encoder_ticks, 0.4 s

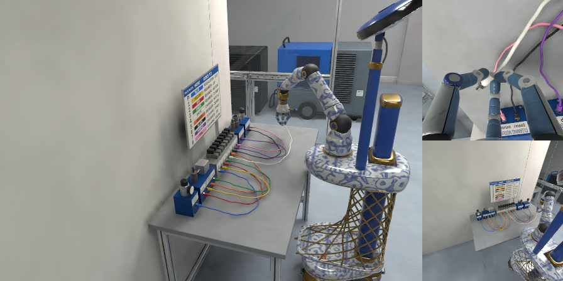R joints 38 40 -8 89 6 51 -91, 436 -358 937, 0 -1 -100, 74 68 -1, 7, tips 0 -16 146, 7 8 144, -4 8 142. Torso joints 569. Base. Camera 40 1808 1928, 36 -82 -45, -93 -37 -7
2476,2506,1953,3062,2121,2626,1016,7,0,-16,146,7,8,144,-4,8,142,569,0,0,2048

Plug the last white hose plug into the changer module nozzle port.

2439,2559,2007,2959,2082,2665,934,7,0,7,133,-13,-7,127,11,-6,129,570,0,0,2048
